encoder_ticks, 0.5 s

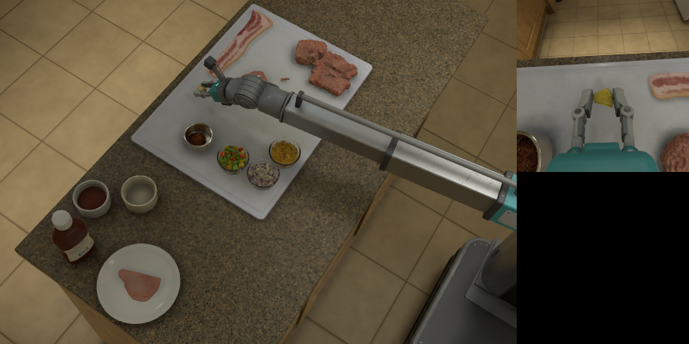R joints 82 251 251 -11 -36 -166, 193 -1130 67, 1 -81 -58, -100 0 -1, 25. Torso joints 596. Camera 971 -494 1443, -42 -23 -88, -56 83 5
2978,251,251,1925,1636,156,25,596

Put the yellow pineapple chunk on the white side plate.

2978,251,251,1928,1629,153,24,621
